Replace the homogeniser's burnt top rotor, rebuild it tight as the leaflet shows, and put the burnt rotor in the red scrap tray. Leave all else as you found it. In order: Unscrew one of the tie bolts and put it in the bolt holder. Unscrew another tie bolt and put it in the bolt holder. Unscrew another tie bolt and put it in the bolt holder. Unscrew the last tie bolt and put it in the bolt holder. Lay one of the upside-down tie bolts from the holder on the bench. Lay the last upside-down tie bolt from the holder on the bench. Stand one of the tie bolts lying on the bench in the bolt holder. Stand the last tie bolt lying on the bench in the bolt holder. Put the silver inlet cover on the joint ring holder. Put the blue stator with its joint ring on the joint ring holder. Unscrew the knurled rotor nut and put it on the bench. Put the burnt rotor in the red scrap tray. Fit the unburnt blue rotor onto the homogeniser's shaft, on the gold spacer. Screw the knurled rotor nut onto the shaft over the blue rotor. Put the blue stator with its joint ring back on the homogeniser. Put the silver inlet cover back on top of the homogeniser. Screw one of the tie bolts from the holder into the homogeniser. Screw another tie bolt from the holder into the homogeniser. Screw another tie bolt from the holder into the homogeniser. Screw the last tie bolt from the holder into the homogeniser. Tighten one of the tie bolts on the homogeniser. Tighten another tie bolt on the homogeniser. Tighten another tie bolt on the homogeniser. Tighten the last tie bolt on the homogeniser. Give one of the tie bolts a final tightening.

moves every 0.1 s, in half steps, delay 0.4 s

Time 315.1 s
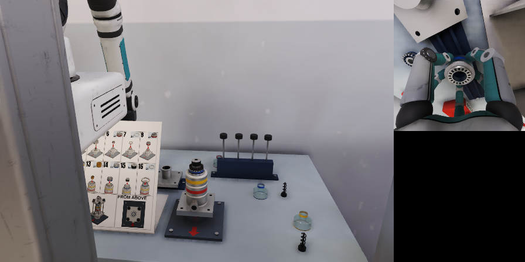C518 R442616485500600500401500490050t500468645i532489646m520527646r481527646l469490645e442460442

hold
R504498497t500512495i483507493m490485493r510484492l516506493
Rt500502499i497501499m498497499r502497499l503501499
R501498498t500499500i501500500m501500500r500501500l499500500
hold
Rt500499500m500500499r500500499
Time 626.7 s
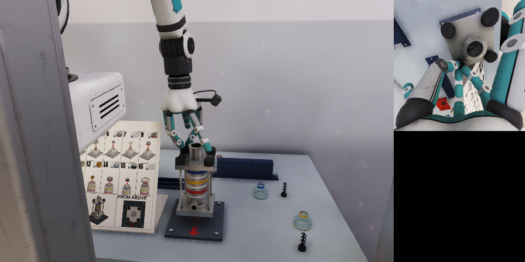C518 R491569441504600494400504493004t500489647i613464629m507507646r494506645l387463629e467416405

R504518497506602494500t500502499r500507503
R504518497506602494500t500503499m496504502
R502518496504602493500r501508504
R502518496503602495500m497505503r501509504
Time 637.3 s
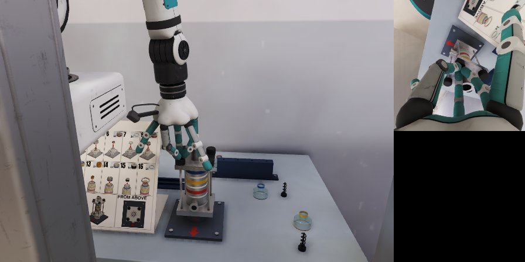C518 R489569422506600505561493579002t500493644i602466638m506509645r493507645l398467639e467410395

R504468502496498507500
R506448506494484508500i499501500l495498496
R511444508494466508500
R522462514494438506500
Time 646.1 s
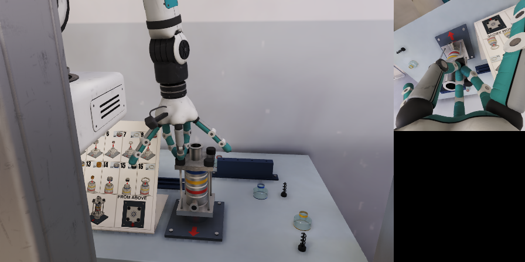C518 R489569423507600505503495600004t500491645i613463629m507507645r495510647l388464629e467410395

R500520496501554507500l505502504
R498518495
hold
hold
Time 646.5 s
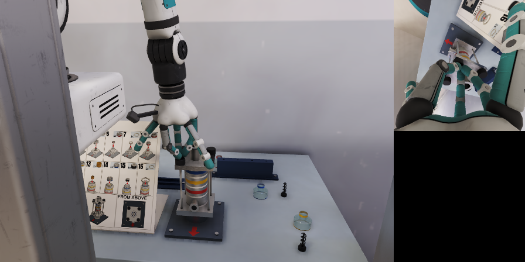C518 R489569423508599507567490573004t500493644i606466634m509506646r499511647l394465635e467410395

R498498495t500495502m498503500r496496500
R498478495t500472510i503499498m511521507r482514507l497499498
R499454497t500443509i507498494m530546507r465543506l492497494
R500440500499496502500t500426499i508497493m540558500r457558499l490497492
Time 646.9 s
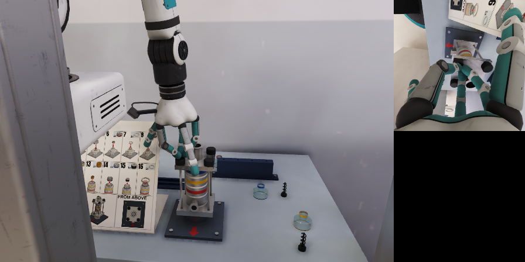C518 R489569423507600506578490562004t500494644i603467637m510506646r498513646l397467638e467410395

R497436505497484501500i504499497
R495438513497468501500t500472492i504499497m519526492r481525492
R494440528496442500500i504499496
R492442541493418501500t500497499
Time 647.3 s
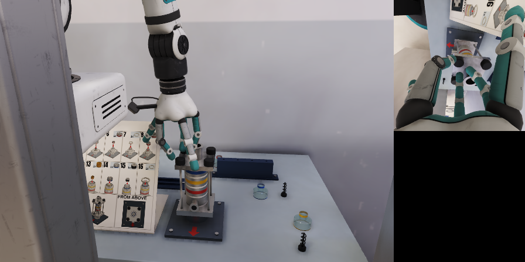C518 R489563423506600505578492562077t500451655i607465634m527536654r474537655l392465634e462405387

R490444549493402501500t500499500i503499497
R489448551492398502500r499501500
R490452549494398503500m500501500
R491456547495404504500
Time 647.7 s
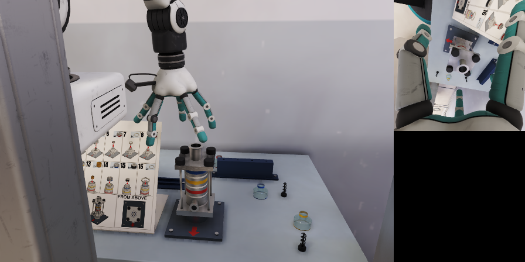C518 R488550427505600504553494584158t500410646i611464631m552571647r448571647l387464629e454401379

R492464536496424503500
R495474522499448502500
R499486511499472502500
hold
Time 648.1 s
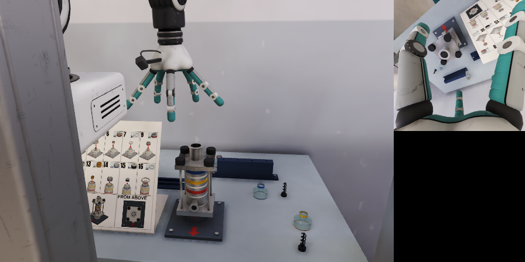C518 R485539438501600501482499598158t500410647i612464630m553573646r447573647l387464629e452400378

R500500500
hold
hold
hold
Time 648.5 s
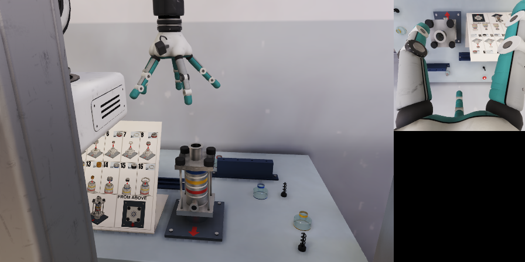C518 R484535443500600500451500587158t500410647i612464630m553573646r447573647l387464629e451400378

hold
hold
hold
hold
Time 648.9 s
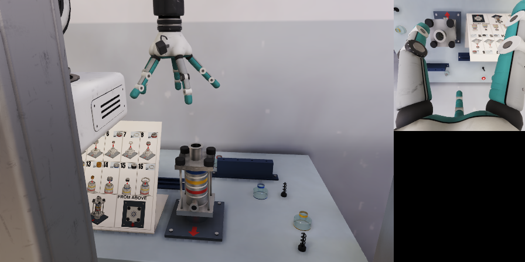C518 R484535443500600500451500587158t500410647i612464630m553573646r447573647l387464629e451400379

hold
hold
hold
hold
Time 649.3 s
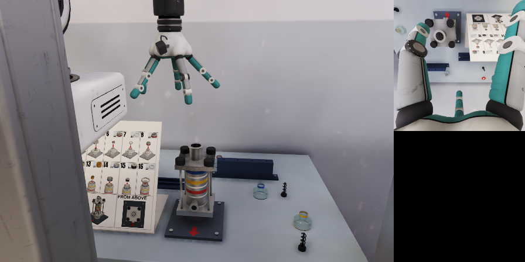C518 R484535443500600500451500587158t500410647i612464630m553573646r447573647l387464629e451400379

done
